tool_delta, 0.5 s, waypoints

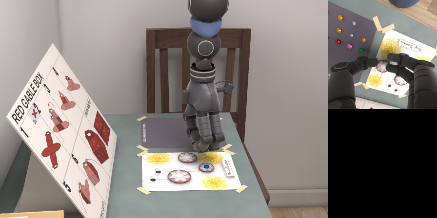R 96 594 1073, 1 100 -1, 36 -1 -93, 18, tips 0 -21 158, 15 20 160, -15 20 160. Base. Camera 1426, 0 42 91, 100 -1 0

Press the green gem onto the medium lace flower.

R509437520501500496501t500499500i500500500m500499500 B500500500
